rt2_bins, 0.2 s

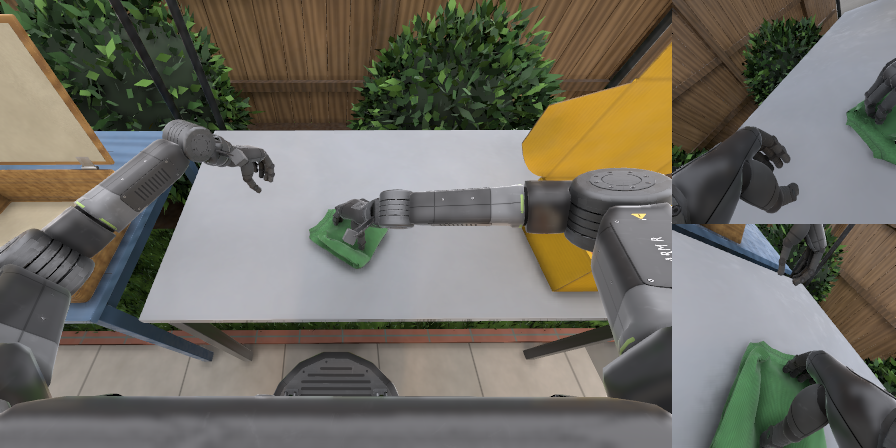R 462 -35 23, -1 3 -100, 79 62 1, 87, tips 15 -4 125, 21 97 125, 4 98 125, -13 97 121, -28 97 106. L 568 196 106, -7 -12 -99, -87 49 0, 29, tips 15 -25 125, 21 -69 125, 4 -69 126, -12 -69 122, -27 -71 109. Base. Head 0 54. Camera 73 1 631, 57 0 -82, 0 -100 0

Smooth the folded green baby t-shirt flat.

0 124 124 128 128 128 151 52 128 131 129 128 127 128 128 127 128 128 127 128 128 127 128 128 128 128 128 128 128 177 128 128 128 128 128 128 128 128 128 128 128 128 128 128 128 128 128 128 128 128
